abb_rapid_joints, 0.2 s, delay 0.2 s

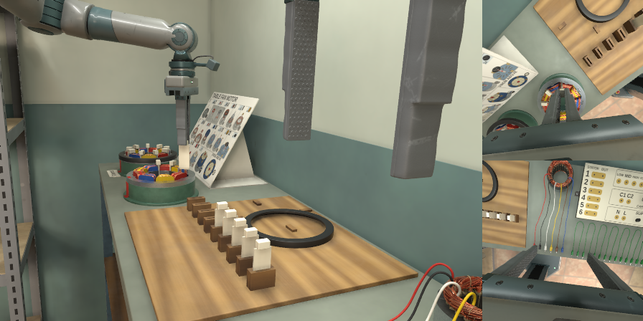R joints 80 51 -78 130 -92 97 -102, 466 -233 286, 0 0 -100, 0 -100 0, 128. L joints 57 73 -68 98 80 -81 -7, 526 533 159, 0 -1 -100, -52 -85 1, 11. Torso joints 832. Base. Camera 286 -477 331, 36 91 -21, 93 -37 3
T_ROB_R: MoveAbsJ [80.5,51.5,-78.3,129.8,-91.9,96.8,-102.4], vmax, fine, tool0;
T_ROB_R: g_MoveTo 128.0;
T_ROB_L: MoveAbsJ [56.8,73.2,-67.7,98.3,79.9,-81.3,-7.5], vmax, fine, tool0;
T_ROB_L: g_MoveTo 11.1;
Set_torso [832.1];
Set_base [0.0,0.0,0.0];

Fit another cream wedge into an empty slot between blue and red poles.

T_ROB_L: MoveAbsJ [56.6,73.7,-67.7,96.9,79.6,-81.0,-10.5], vmax, fine, tool0;
T_ROB_L: g_MoveTo 0.1;
